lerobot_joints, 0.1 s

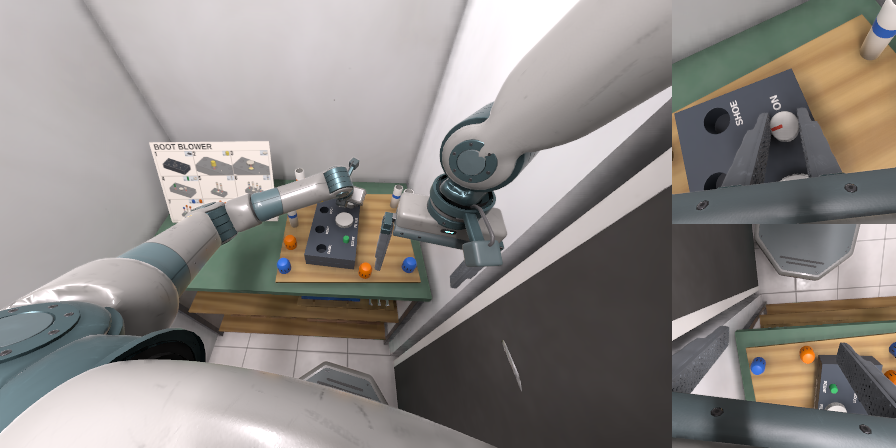R joints 158 -3 -146 140 154 -22 57, 353 -75 327, 0 0 -100, 0 100 0, 128. L joints 51 27 -64 98 -151 79 53, 727 120 94, 57 -6 -82, -11 -99 0, 32. Torso joints 788. Camera 125 20 707, 61 16 -78, 26 -97 0
{"right_j1.pos": 157.7, "right_j2.pos": -3.3, "right_j3.pos": -146.2, "right_j4.pos": 139.6, "right_j5.pos": 153.6, "right_j6.pos": -22.0, "right_j7.pos": 57.5, "right_grip.pos": 100, "left_j1.pos": 51.4, "left_j2.pos": 27.3, "left_j3.pos": -63.6, "left_j4.pos": 97.9, "left_j5.pos": -151.0, "left_j6.pos": 78.6, "left_j7.pos": 53.5, "left_grip.pos": 25, "t1.pos": 787.8}

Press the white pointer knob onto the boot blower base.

{"right_j1.pos": 157.9, "right_j2.pos": -3.2, "right_j3.pos": -146.0, "right_j4.pos": 139.8, "right_j5.pos": 153.7, "right_j6.pos": -22.2, "right_j7.pos": 57.5, "right_grip.pos": 100, "left_j1.pos": 51.3, "left_j2.pos": 27.5, "left_j3.pos": -63.5, "left_j4.pos": 98.5, "left_j5.pos": -151.0, "left_j6.pos": 78.7, "left_j7.pos": 53.8, "left_grip.pos": 16, "t1.pos": 787.2}
